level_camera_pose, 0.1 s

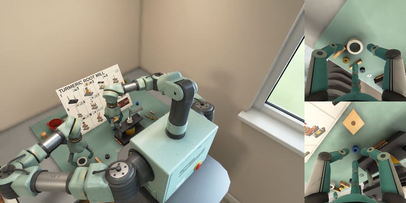R -172 916 815, 0 100 0, 89 0 -46, 35, tips 0 -26 147, 21 13 147, -22 13 147. L -304 914 576, 0 100 0, -54 0 84, 66, tips 0 41 147, 36 -21 147, -35 -20 147. Base. Camera 986, 4 67 75, 100 -6 0
R457729454500600500589500454035t500500500i500500500m500500500 L424728394500600500446500584066t500500500i500500500m500500500 B500500500

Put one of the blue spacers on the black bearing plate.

R457731454
